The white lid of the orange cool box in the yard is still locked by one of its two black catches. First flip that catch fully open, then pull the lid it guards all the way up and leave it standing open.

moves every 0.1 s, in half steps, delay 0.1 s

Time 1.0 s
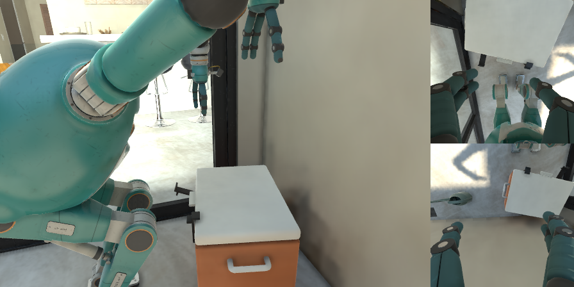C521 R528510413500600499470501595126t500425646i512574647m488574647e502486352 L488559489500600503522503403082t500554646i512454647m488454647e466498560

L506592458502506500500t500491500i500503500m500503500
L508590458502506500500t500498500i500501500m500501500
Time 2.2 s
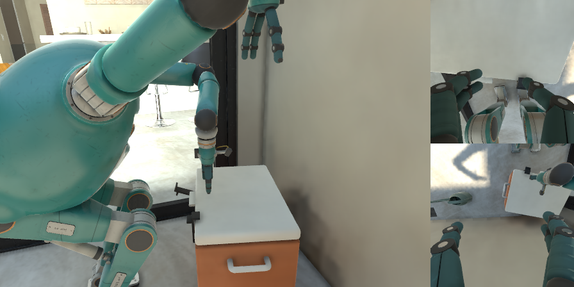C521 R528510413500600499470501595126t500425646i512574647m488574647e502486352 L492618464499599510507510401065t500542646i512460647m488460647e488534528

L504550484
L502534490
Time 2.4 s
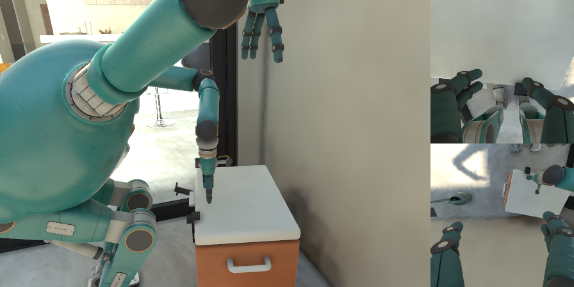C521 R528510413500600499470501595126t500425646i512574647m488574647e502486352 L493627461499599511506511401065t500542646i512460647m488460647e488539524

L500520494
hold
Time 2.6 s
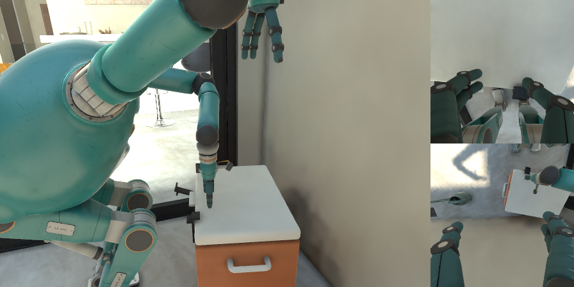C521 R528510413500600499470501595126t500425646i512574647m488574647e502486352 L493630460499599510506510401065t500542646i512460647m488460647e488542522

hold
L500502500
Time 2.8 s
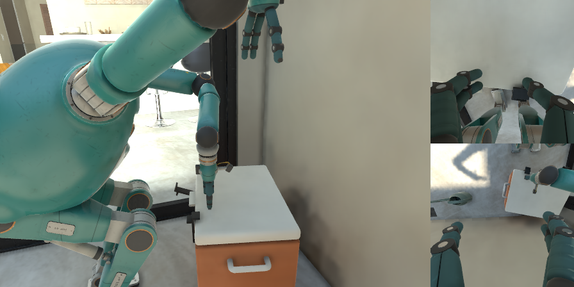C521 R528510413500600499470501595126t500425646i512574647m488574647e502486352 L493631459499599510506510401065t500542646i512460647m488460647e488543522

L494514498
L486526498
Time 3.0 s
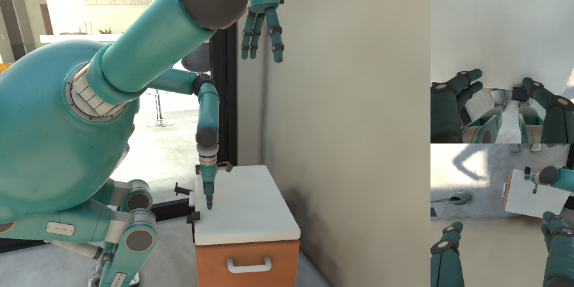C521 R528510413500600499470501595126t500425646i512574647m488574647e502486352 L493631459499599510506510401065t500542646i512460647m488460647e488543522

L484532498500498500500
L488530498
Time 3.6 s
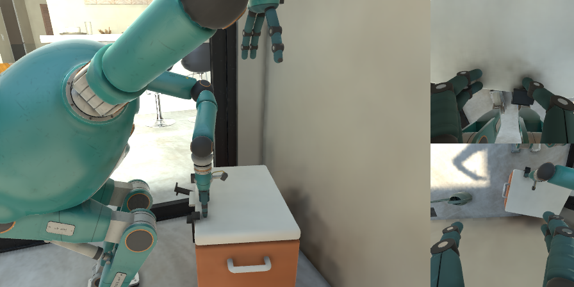C521 R528510413500600499470501595126t500425646i512574647m488574647e502486352 L488638459499599510507510401065t500542646i512460647m488460647e487549521

L472502500502500498500
L464502500502500496500e500500492
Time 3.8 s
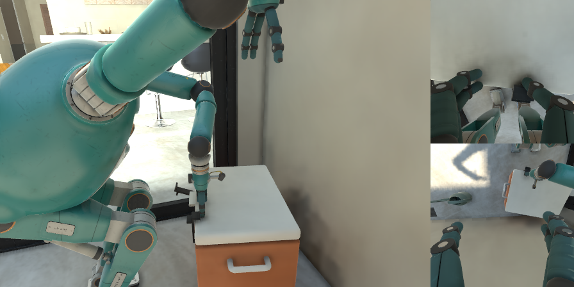C521 R528510413500600499470501595126t500425646i512574647m488574647e502486352 L486639459500600510507510401065t500542646i512460647m488460647e486549521

L444504495502502494500
L432508495502502488500t500501500
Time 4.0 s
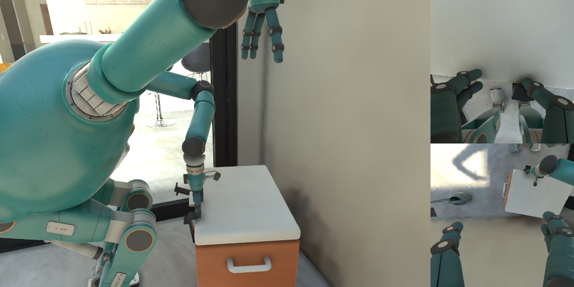C521 R528510413500600499470501595126t500425646i512574647m488574647e502486352 L482638458502599510508510401065t500542646i512460647m488460647e486549520

L422518495502500484500
L420528495502500482500
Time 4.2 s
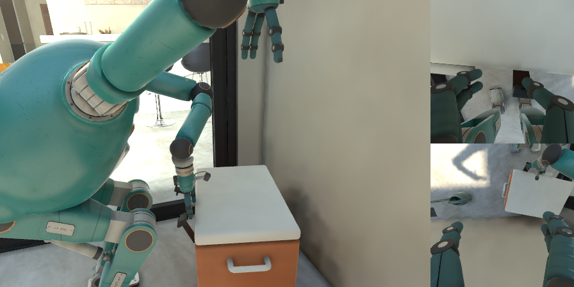C521 R528510413500600499470501595126t500425646i512574647m488574647e502486352 L474640458507599511508510401065t500542646i512460647m488460647e486550519

L430532495502500484500
L446532496500500486500
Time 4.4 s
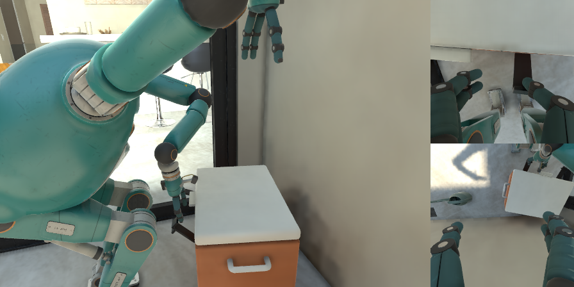C521 R528510413500600499470501595126t500425646i512574647m488574647e502486352 L465643457514598511508510401065t500542646i512460647m488460647e485555515

L466528498500500490500
L480520500
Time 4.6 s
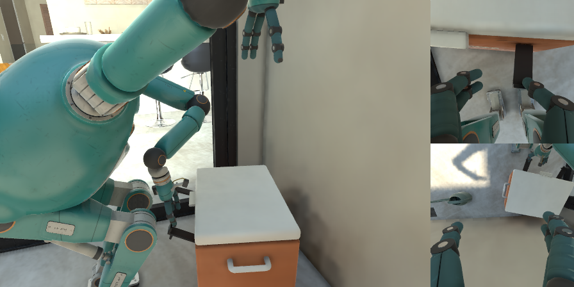C521 R528510413500600499470501595126t500425646i512574647m488574647e502486352 L461646457518598511509510401065t500542646i512460647m488460647e483561512

L490512500
L494506500
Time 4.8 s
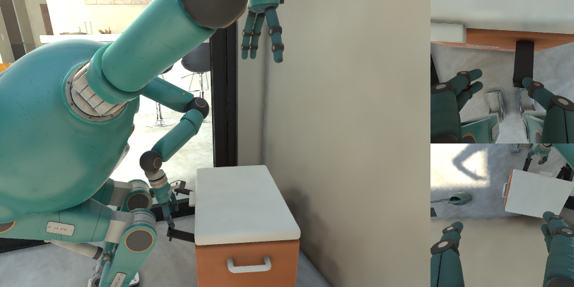C521 R528510413500600499470501595126t500425646i512574647m488574647e502486352 L459648457520597511509510401065t500542645i512460647m488460647e482563511

L494504502502502500500
L494504502t500501500
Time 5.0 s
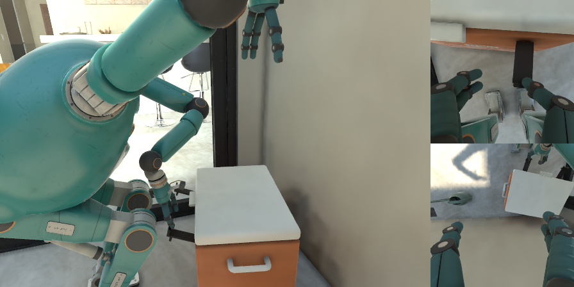C521 R528510413500600499470501595126t500425646i512574647m488574647e502486352 L459648457521597511510509401065t500542645i512460647m488460647e482563511

hold
hold
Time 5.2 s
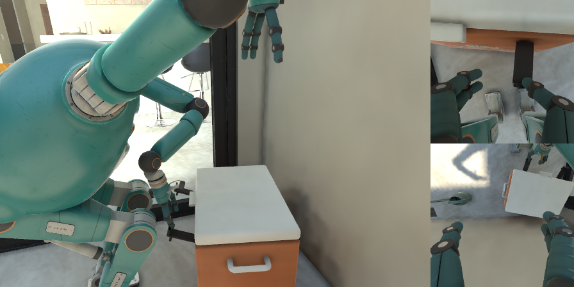C521 R528510413500600499470501595126t500425646i512574647m488574647e502486352 L459648457522597511510509401065t500542645i512460647m488460647e482564510

L498496502506506502500
L504488506512512502500
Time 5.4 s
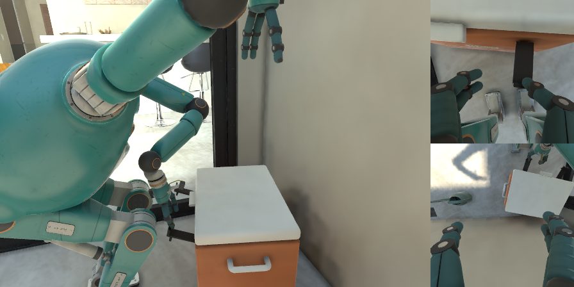C521 R528510413500600499470501595126t500425646i512574647m488574647e502486352 L459648457522597511510510401065t500542645i512460647m488460647e482564510

L512482512518518500500t500500501
L518478520522520498500e516466472
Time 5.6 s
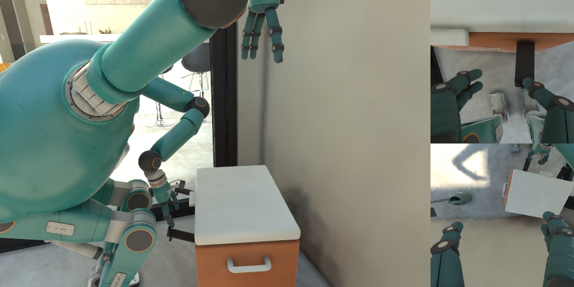C521 R528510413500600499470501595126t500425646i512574647m488574647e502486352 L460646458522596515504515401066t500543645i512460647m488460647e482562509

L520478528524524496500
L518482532526526496500
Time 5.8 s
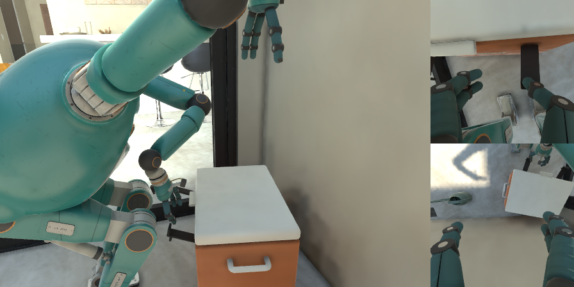C521 R528510413500600499470501595126t500425646i512574647m488574647e502486352 L461645460524595520499521402066t500543646i512460647m488460647e484559506

L518488534526526494500
L516492534526526494500t500500499
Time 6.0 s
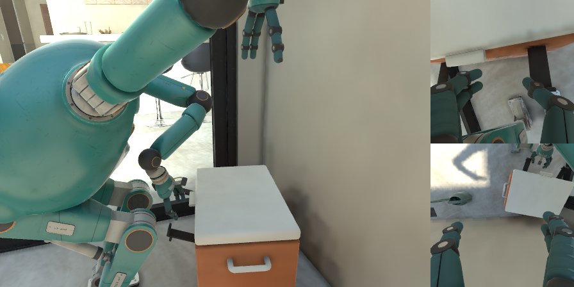C521 R528510413500600499470501595126t500425646i512574647m488574647e502486352 L463642463527592526490530405066t500542646i512460647m488460647e485556504

L514496532528526496500
L512500532528524496500
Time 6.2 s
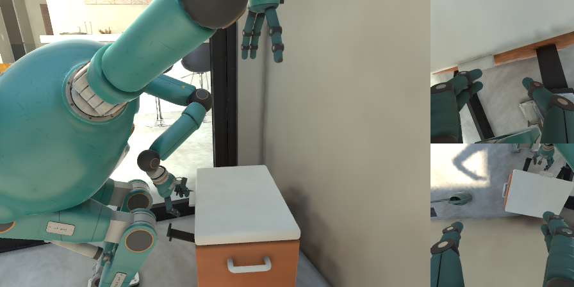C521 R528510413500600499470501595126t500425646i512574647m488574647e502486352 L466641468534588534479542412065t500542646i512460647m488460647e486554501

L512502532526524496500
L510504530526526496500
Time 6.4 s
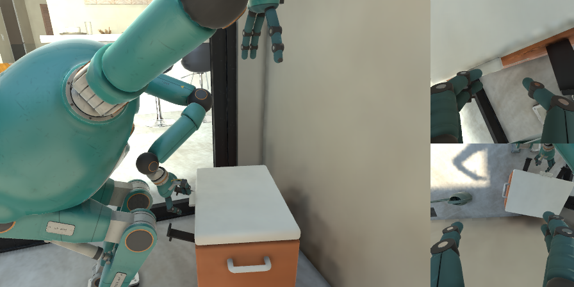C521 R528510413500600499470501595126t500425646i512574647m488574647e502486352 L467641471537585538474549417065t500542645i512460647m488460647e486553498

L508506530526526494500
L508508528526526494500
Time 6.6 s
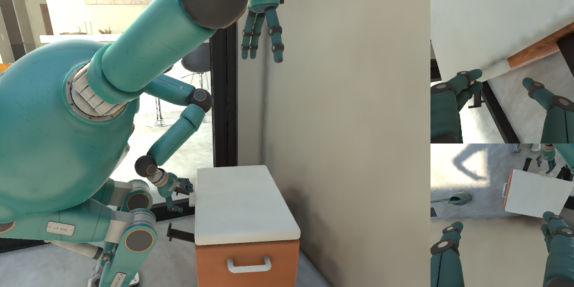C521 R528510413500600499470501595126t500425646i512574647m488574647e502486352 L468642475544579543465560428066t500542645i512460647m488460647e485553495

L510510528526526496500
L510512526526526496500
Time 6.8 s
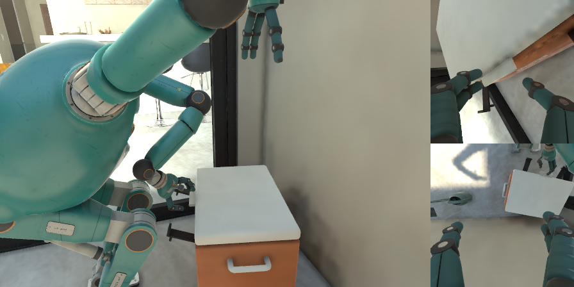C521 R528510413500600499470501595126t500425646i512574647m488574647e502486352 L469643478550573546460567438066t500542645i512460647m488460647e484553491

L510512524524524496500
L512510522522520496500
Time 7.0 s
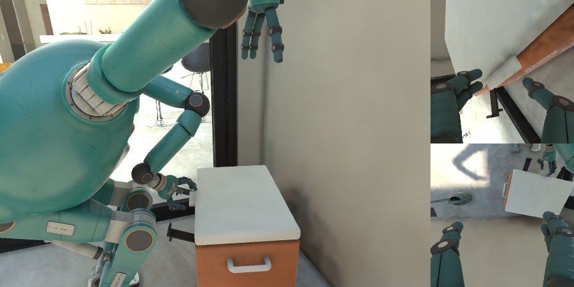C521 R528510413500600499470501595126t500425646i512574647m488574647e502486352 L471644481556568548455573449066t500542645i512460647m488460647e483555488

L520510520516514498500
L530508518508508498500
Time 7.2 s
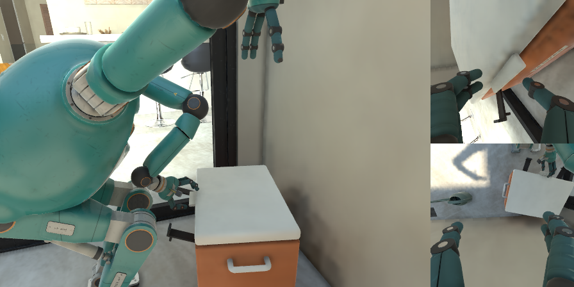C521 R528510413500600499470501595126t500425646i512574647m488574647e502486352 L472645484560563549453577458066t500542645i512460647m488460647e482556486

L532504514
L526500506
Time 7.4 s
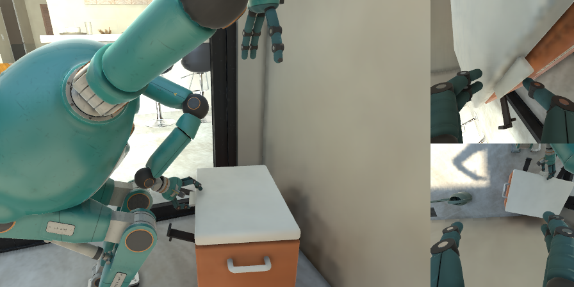C521 R528510413500600499470501595126t500425646i512574647m488574647e502486352 L476645486562562549452579461066t500542645i512460647m488460647e482556486

L514498502500500500500
L504500500
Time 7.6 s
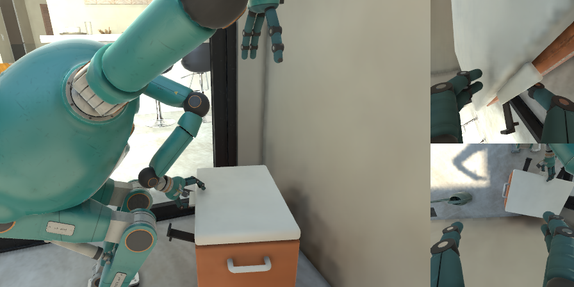C521 R528510413500600499470501595126t500425646i512574647m488574647e502486352 L478645486562562549452579461066t500542645i512460647m488460647e483554487

L500500500
hold
L500498500
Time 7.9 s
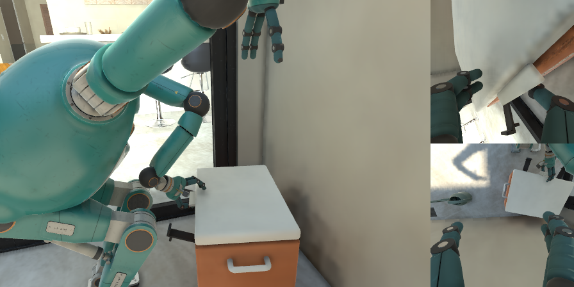C521 R528510413500600499470501595126t500425646i512574647m488574647e502486352 L479645486562562549452579461066t500542645i512460647m488460647e483554487

L500488498502500500500
L502476498
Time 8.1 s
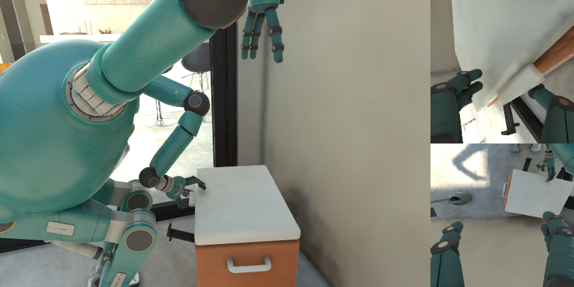C521 R528510413500600499470501595126t500425646i512574647m488574647e502486352 L479645486562562549452579461066t500542645i512460647m488460647e483554487

L502464500
L506450500t500497500
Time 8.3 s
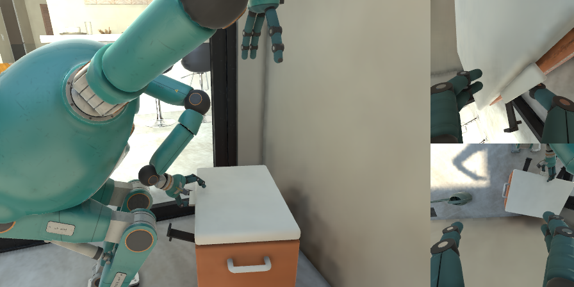C521 R528510413500600499470501595126t500425646i512574647m488574647e502486352 L479643486561561549452579462068t500545645i512460647m488460647e484552487

L508434500
L512420500t500495501
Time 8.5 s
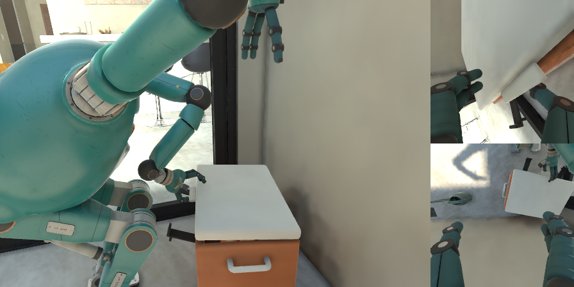C521 R528510413500600499470501595126t500425646i512574647m488574647e502486352 L479636486562561549452579462069t500546645i512460647m488460647e485548487

L520408500500502500500t500494501
L528398502500504500500
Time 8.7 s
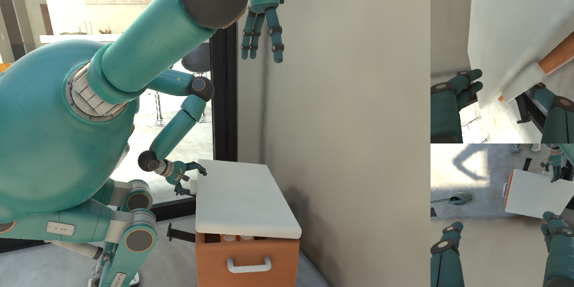C521 R528510413500600499470501595126t500425646i512574647m488574647e502486352 L480627486562561549452579462068t500545645i512460647m488460647e487541489

L536394502502506498500t500494500
L542396502502506498500t500494500
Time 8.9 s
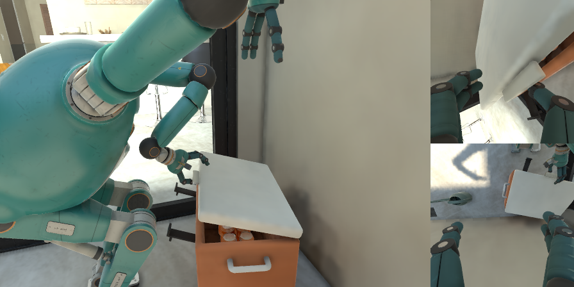C521 R528510413500600499470501595126t500425646i512574647m488574647e502486352 L483619486562562548451579463067t500544646i512460647m488460647e489531491

L550400504502506498500
L556402505500506498500t500494500
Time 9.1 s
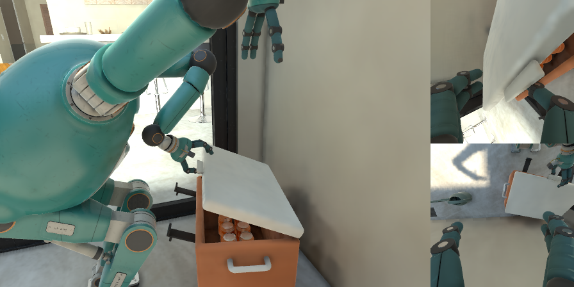C521 R528510413500600499470501595126t500425646i512574647m488574647e502486352 L487607486564561547451579465066t500543646i512460647m488460647e490520494

L562406505500506498500t500494499
L568412505502506498500
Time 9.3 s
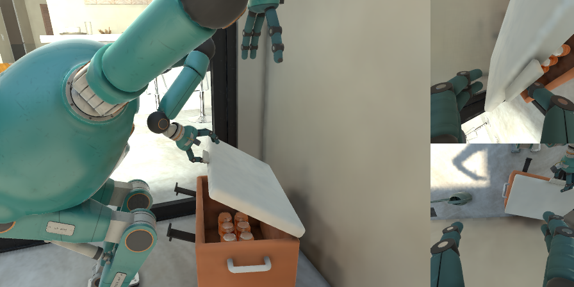C521 R528510413500600499470501595126t500425646i512574647m488574647e502486352 L495594486566560545450580466066t500543646i512460647m488460647e489508499

L574416503502506498500e477428572
L580420503500506498500e479458588
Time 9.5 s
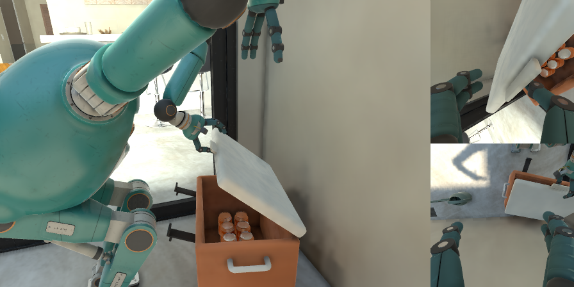C521 R528510413500600499470501595126t500425646i512574647m488574647e502486352 L502585487567560544449580468065t500542646i512460647m488460647e487497505

L586428505500508498500e481478588
L590434505500508496500e483492578
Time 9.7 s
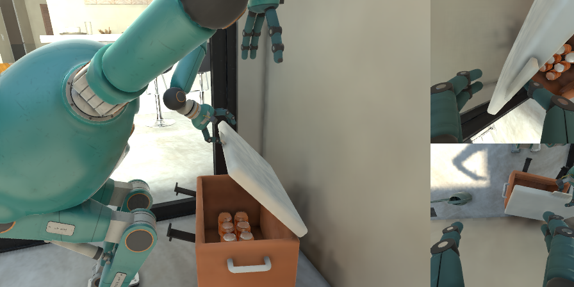C521 R528510413500600499470501595126t500425646i512574647m488574647e502486352 L511576487568560542449580469064t500541645i512460647m488460647e484492515

L594440505500506496500e483494558
L598446507502508498500t500497500e488506550
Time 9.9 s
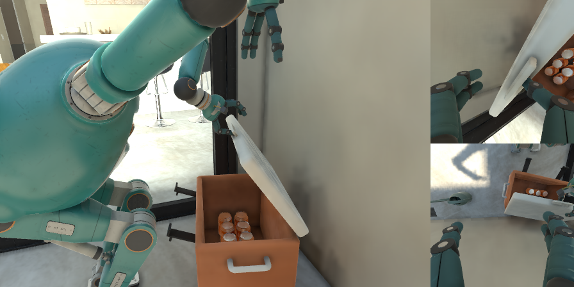C521 R527510413500600499470501595126t500425646i512574647m488574647e502486352 L520569488570559540449581471063t500540645i512460647m488460647e482491523

L600452507502508498500e494514538
L602460507500508496500t500499500e500524530
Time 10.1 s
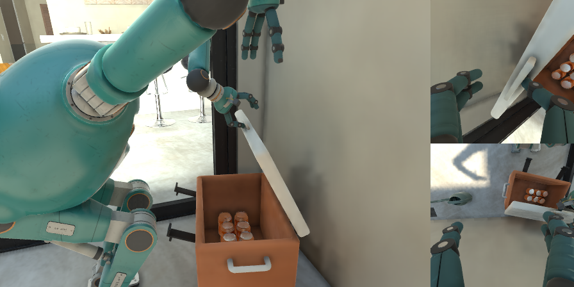C521 R528510413500600499470501595126t500425646i512574647m488574647e502486352 L531563488571559539448581473063t500540645i512460647m488460647e481491529

L604468507500508496500e504524516
L604474507500508498500t500499500
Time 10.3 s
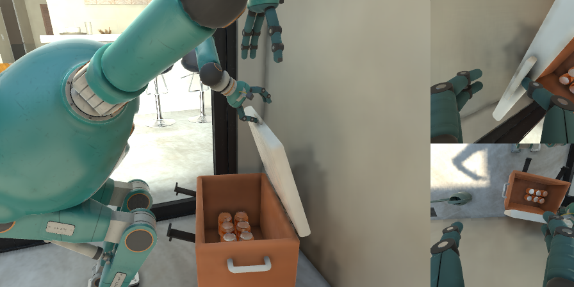C521 R528510413500600499470501595126t500425646i512574647m488574647e502486352 L543559489572558537448581474063t500540645i512460647m488460647e481493532

L600482505500506498500
L592488505500506498500
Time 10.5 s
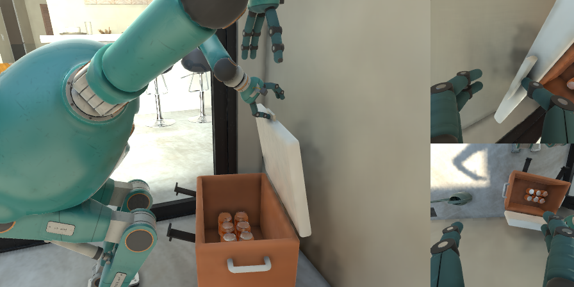C521 R528510413500600499470501595126t500425646i512574647m488574647e502486352 L554556490573558535447581475064t500541645i512460647m488460647e481495533

L580494505500506498500t500500501
L570498505
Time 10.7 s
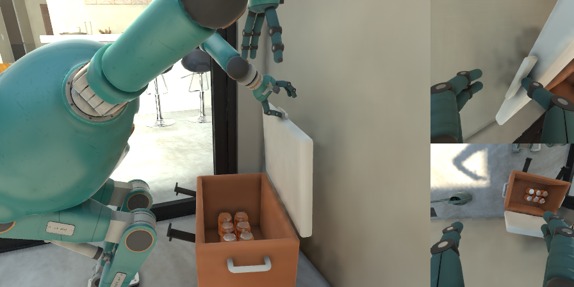C521 R528510413500600499470501595126t500425646i512574647m488574647e502486352 L564555490574558534447582476064t500541645i512460647m488460647e483497531

L556502503
L546502502
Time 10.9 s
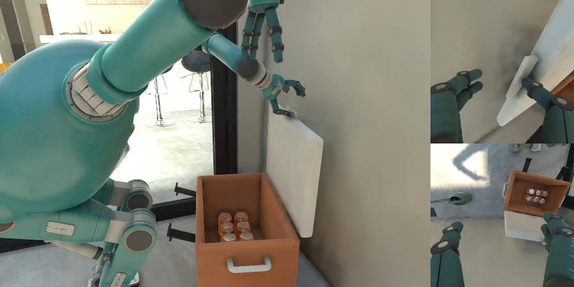C521 R528510413500600499470501595126t500425646i512574647m488574647e502486352 L569555491575558534447582477064t500541646i512460647m488460647e484499529

L532502500t500500499
L522502500
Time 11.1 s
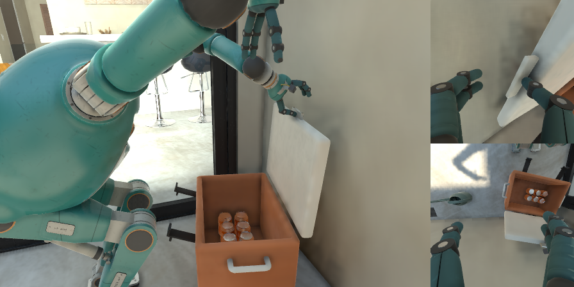C521 R528510413500600499470501595126t500425646i512574647m488574647e502486352 L576555491575557534447582477064t500541646i512460647m488460647e485501527

L510502500t500501499
hold
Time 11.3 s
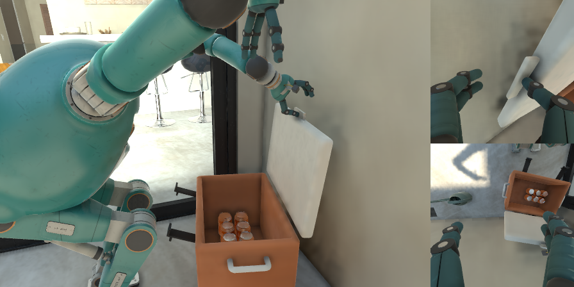C521 R528510413500600499470501595126t500425646i512574647m488574647e502486352 L577555491575558533447582477065t500542645i512460647m488460647e486502526

hold
L502502500
L500500500t500504501i500495500m500495500
L488490498t500514501i500487500m500487500
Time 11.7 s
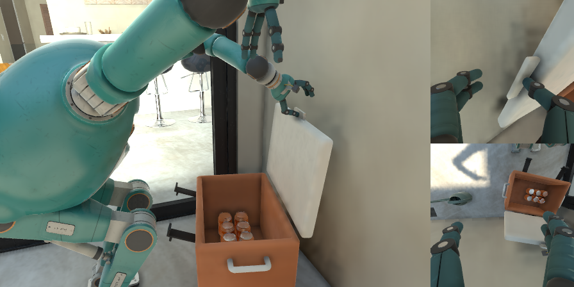C521 R528510413500600499470501595126t500425646i512574647m488574647e502486352 L577555491575558533447582477066t500542645i512460647m488460647e486502526

L472478498t500522500i500479500m500479500
L450464494t500527499i500477500m500477500
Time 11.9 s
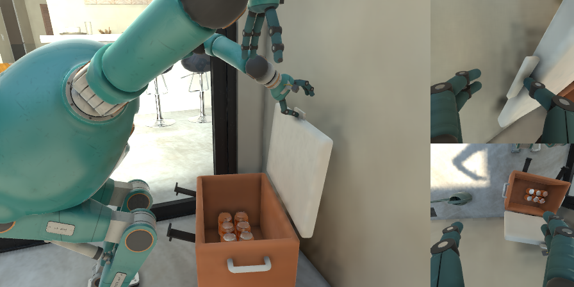C521 R528510413500600499470501595126t500425646i512574647m488574647e502486352 L577555491575558533447582477069t500544645i512458647m488458647e485501526

L432454487t500528497i500478500m500478500
L422450481t500514499
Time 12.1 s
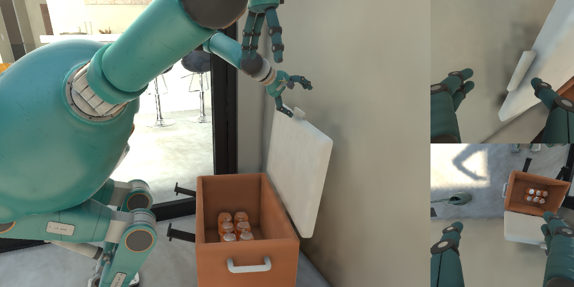C521 R528510413500600499470501595126t500425646i512574647m488574647e502486352 L571551490575557533448582477104t500562646i512441647m488441647e484498528

L418454479t500504500i500492499m500492499e480468520
L420460477t500499501e486484520
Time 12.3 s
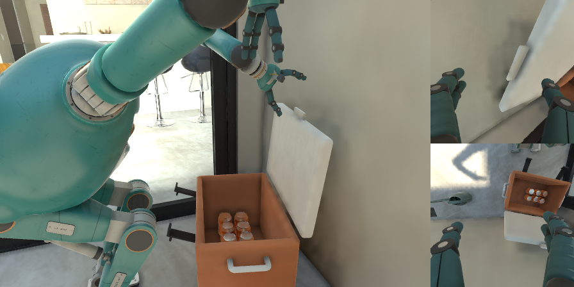C521 R528510413500600499470501595126t500425646i512574647m488574647e502486352 L563545488575557533448582477126t500577644i512428647m488428647e481493531

L428466479t500499501e494500516
L446474484e498502508
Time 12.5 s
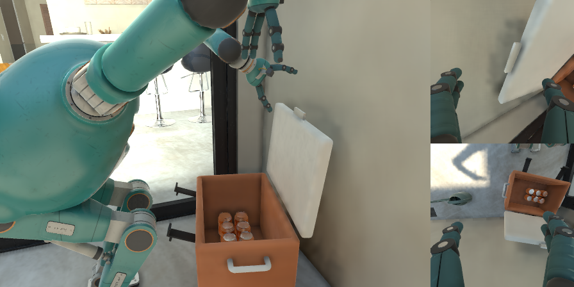C521 R528510413500600499470501595126t500425646i512574647m488574647e502486352 L554541486575557533448582477126t500576645i512427647m488427647e479491533

L464484488
L482492494
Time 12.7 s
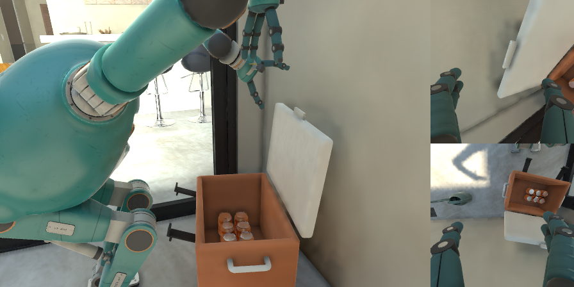C521 R528510413500600499470501595126t500425646i512574647m488574647e502486352 L549538484575557533448582477126t500576645i512426646m488426646e479491534

hold
hold
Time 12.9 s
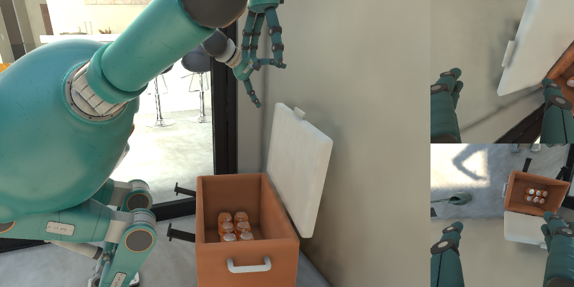C521 R528510413500600499470501595126t500425646i512574647m488574647e502486352 L545537483575557533448582477126t500576646i512426646m488426646e479490534

hold
hold
